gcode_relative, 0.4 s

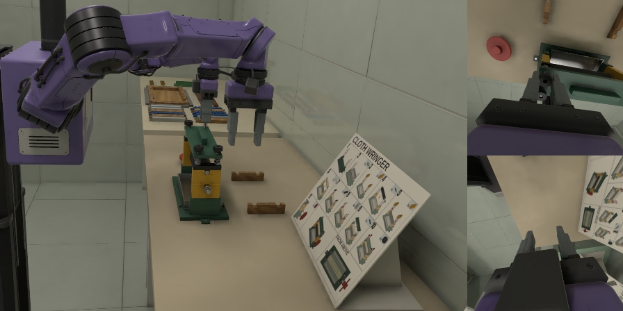R 478 -299 302, 0 0 -100, 100 -1 0, 46. L 466 185 222, 0 0 -100, 0 -100 0, 26. Base. Camera 236 -1285 605, 21 92 -32, 98 -19 8

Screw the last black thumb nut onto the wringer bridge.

T2 G91 G1 X0.3 Y0.3 Z-5.9 A0.0 B0.0 C0.0 S0.2
